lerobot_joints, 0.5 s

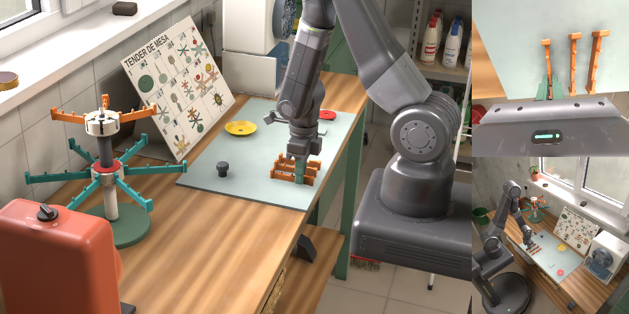R joints 8 44 123 0 13 -8, 343 -107 25, 0 0 -100, -1 -100 0, 7. Torso joints 537. Base. Camera 2 1255 859, 31 -82 -49, -94 -35 1
{"j1.pos": 8.3, "j2.pos": 44.0, "j3.pos": 123.2, "j4.pos": 0.1, "j5.pos": 12.7, "j6.pos": -8.0, "grip.pos": 6, "t1.pos": 536.9, "forward.pos": 0.0, "left.pos": 0.0, "turn_left.pos": 0.0}

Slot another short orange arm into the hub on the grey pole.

{"j1.pos": 8.3, "j2.pos": 41.8, "j3.pos": 123.3, "j4.pos": 0.1, "j5.pos": 14.8, "j6.pos": -8.3, "grip.pos": 0, "t1.pos": 537.0, "forward.pos": 0.0, "left.pos": -0.1, "turn_left.pos": 0.0}
